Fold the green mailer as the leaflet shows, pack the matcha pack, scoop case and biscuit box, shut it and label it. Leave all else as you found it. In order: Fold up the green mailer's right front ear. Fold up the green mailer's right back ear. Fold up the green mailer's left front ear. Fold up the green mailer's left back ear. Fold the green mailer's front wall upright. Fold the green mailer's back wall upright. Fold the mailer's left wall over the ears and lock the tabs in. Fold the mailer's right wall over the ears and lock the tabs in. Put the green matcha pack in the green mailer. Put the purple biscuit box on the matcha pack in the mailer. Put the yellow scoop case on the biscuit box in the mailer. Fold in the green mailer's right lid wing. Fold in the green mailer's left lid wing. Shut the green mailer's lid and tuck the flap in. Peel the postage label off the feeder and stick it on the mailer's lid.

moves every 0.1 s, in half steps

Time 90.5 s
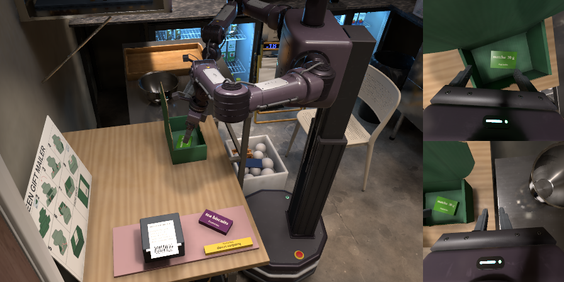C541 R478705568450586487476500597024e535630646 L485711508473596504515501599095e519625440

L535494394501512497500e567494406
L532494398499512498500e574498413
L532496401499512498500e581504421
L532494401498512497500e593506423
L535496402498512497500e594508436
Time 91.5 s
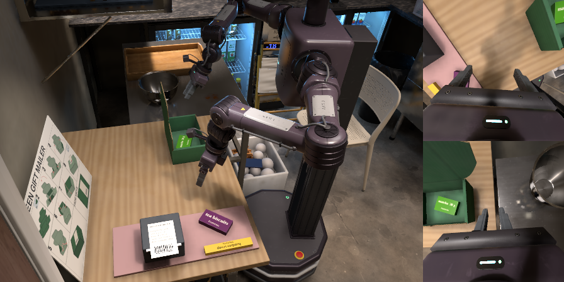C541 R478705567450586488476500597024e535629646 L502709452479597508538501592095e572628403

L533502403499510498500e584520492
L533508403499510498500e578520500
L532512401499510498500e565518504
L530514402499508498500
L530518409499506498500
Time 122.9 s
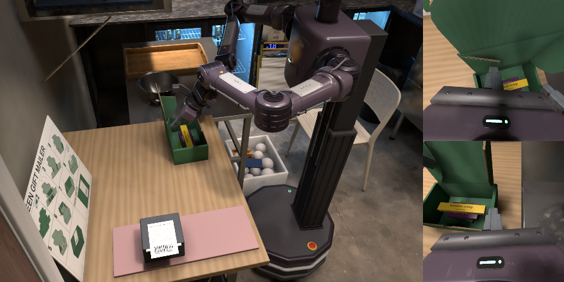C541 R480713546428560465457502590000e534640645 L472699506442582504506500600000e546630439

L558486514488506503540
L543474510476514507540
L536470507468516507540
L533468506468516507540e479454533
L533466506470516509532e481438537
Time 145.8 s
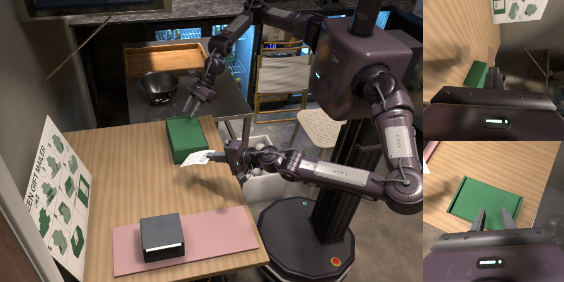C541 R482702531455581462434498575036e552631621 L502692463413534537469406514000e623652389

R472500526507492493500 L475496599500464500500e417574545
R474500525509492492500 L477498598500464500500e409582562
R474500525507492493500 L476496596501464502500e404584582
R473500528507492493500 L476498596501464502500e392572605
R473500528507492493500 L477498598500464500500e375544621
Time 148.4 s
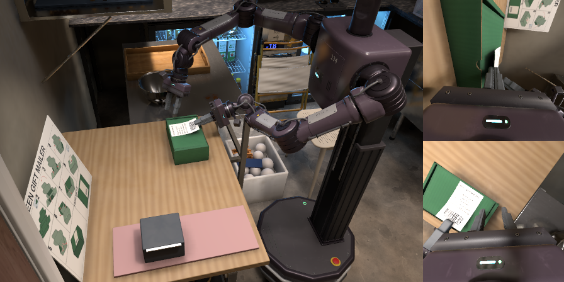C541 R465707541477593470421500561036e540627605 L490711527409534477467406492000e571674466

hold
hold
R514502457e488496472 L502496499
R526508414 L503496501
R530518398 L502496499
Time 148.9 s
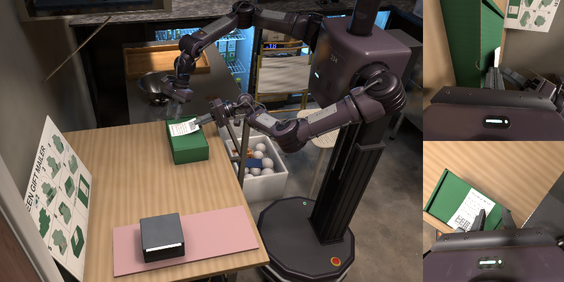C541 R468708530477593470421500561036e538626601 L490711527409534477467406492000e571674467

R526528407500498500500
R516528446
R508524487500500500500
R506520505
R507520507
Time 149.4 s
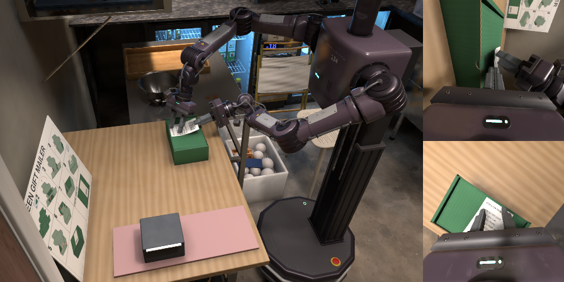C541 R471714520477592469421500561036e536630594 L490711527409534476467406492000e571674467

R508520504
L504498499
hold
hold
L502498499
hold
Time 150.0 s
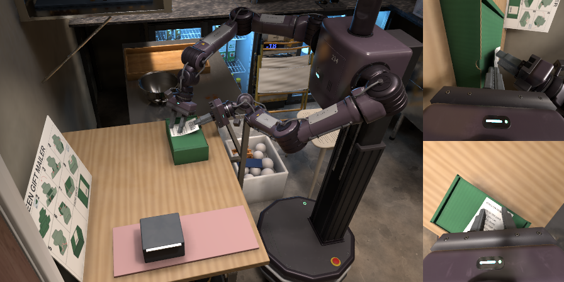C541 R471714520476592469421500561036e536631595 L490711527409534477467406492000e571675467

hold
hold
L502498499500500500513
hold
hold
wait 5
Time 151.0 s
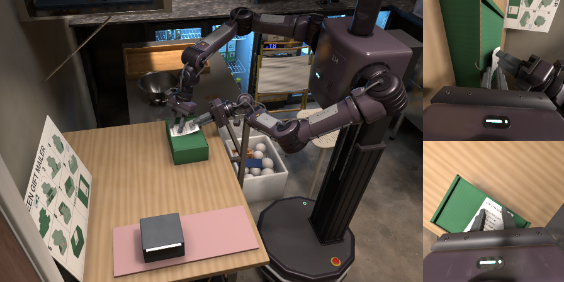C541 R471714520476592469421499561036e536631595 L489711527409534477467406492013e571675467

hold
hold
hold
hold
hold
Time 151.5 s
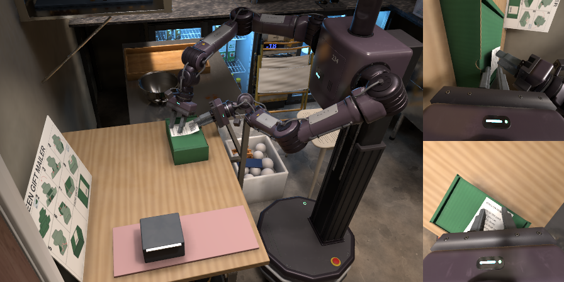C541 R471714520476592470421499561036e536631595 L490711527409534477467406492013e571675467

hold
hold
L499502498
hold
hold
hold
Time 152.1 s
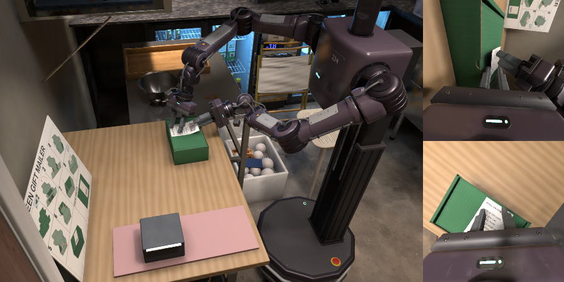C541 R471714520476592470421499561036e536631595 L489711527409534477467406492013e571675467

L529496507
L557492512e480470506
L572486499e456432496
R508516504 L575482476500500500500e444402485
R507500503 L564480452e450398473
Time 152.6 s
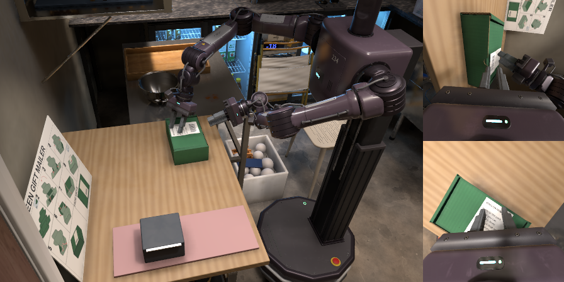C541 R471714520476592470421499561036e536631594 L505708525409534478467406492013e563660467

R508484502 L550476435e466412460
R514480500 L542472423e480426441
R520486501 L538470416e488436426
R519504504 L534470414
R514518503 L528472420500498500500
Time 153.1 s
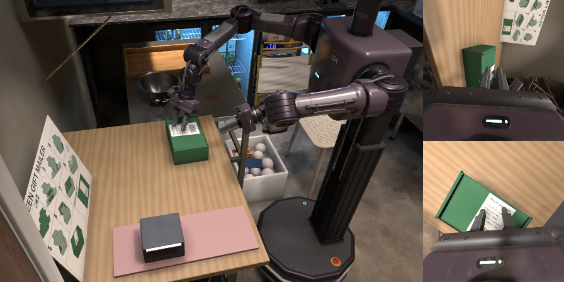C541 R474713521477593470421500561036e537630597 L515701505409534478467406492013e557638452

R508526504 L517484450
R505520504 L506494481
R507500503
R511484502
R535478505
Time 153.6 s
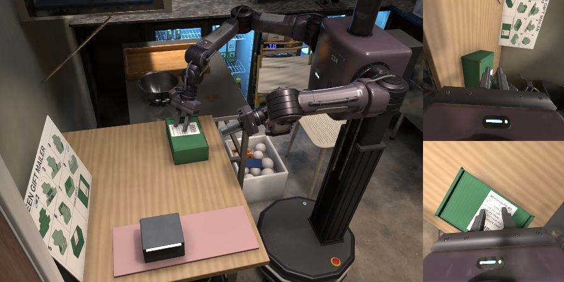C541 R476712521477593470421500561036e537630598 L516700500409534477467406492013e557633449

R562486513 L503498498
R554506512
R525518505
R508524502
R504520502
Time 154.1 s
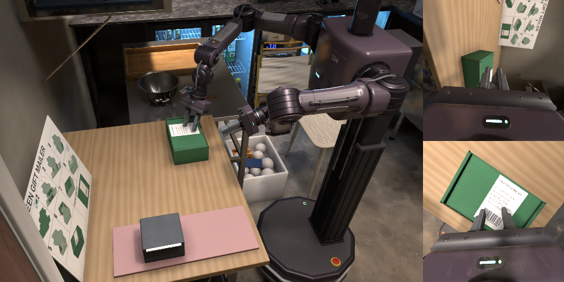C541 R484715524477592470421500561036e540631605 L516700500409534477467406492013e557633449

R506498501
R506480498e498486497
R511476498
R520486501
R521506503
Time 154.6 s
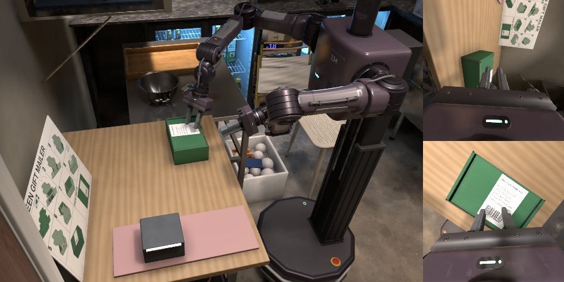C541 R487712524477593470421500561036e541629606 L516700500409534477467406492013e557633449

R514520503
R508524504
R505516504
R503486501
R501462497
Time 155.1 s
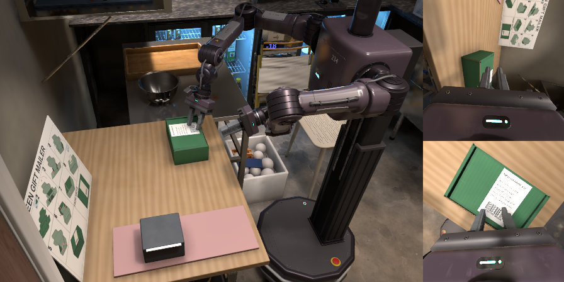C541 R488713525477593470421500561036e542631607 L516700500409534477467406492013e557633449

R497462492
R501484494
R503494498
hold
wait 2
L504498499
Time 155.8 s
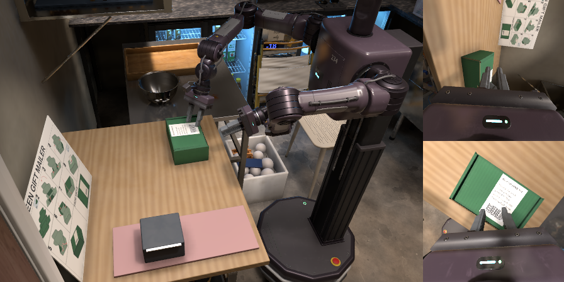C541 R488709524477593470421500561036e542629607 L516700500409534477467406492013e557633449

hold
hold
L504500499
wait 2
R505486525500500500534 L503498498500500500540
R508474550 L504498495501500502540
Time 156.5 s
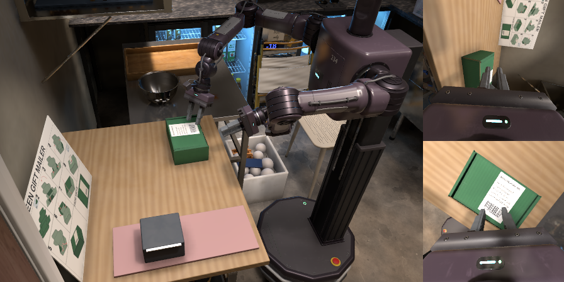C541 R488707528477593470421500561036e543629609 L516700500409534477467406492013e557633449

R508466562500502500500e528480541 L505498497501500502540
R511466563 L504498499500500500540
R510466561 L503498498500500500540
R509468559 L503498498500500500531
R509466559
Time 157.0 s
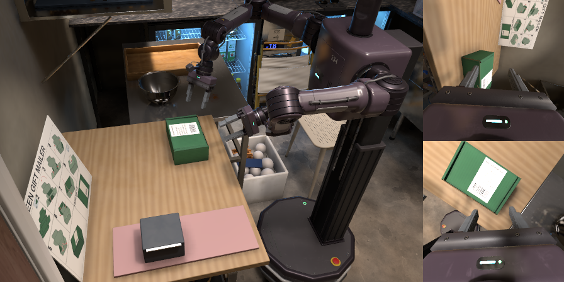C541 R490698546477593470421500561070e552625622 L516700500409534477467406492069e557632449

R509468557
R508482536
hold
hold
R502498496
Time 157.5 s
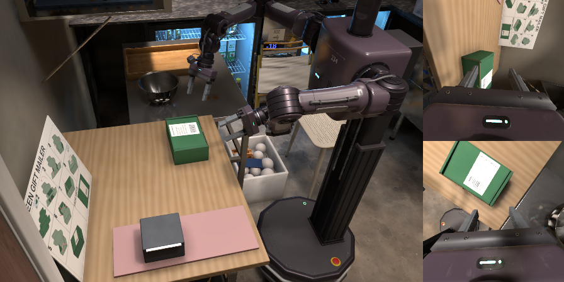C541 R491695552477593470421500561070e557624626 L516700500409534477467406492069e557632449

hold
hold
hold
hold
hold
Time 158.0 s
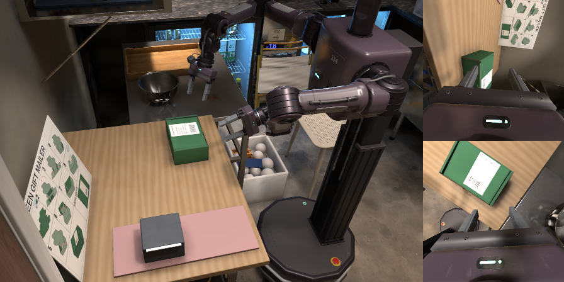C541 R491695552477593470421500561070e557624626 L516700500409534477467406492069e557632449

hold
hold
hold
L504498499
hold
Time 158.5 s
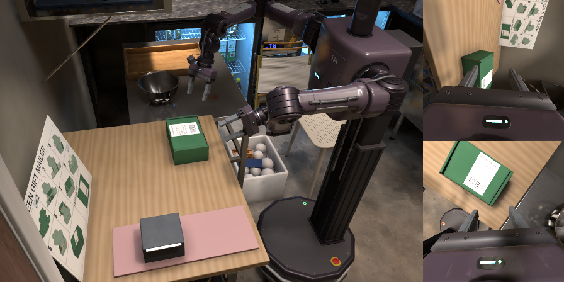C541 R491695552477593470421500561070e557624626 L516699500409534477467406492069e557632449

done
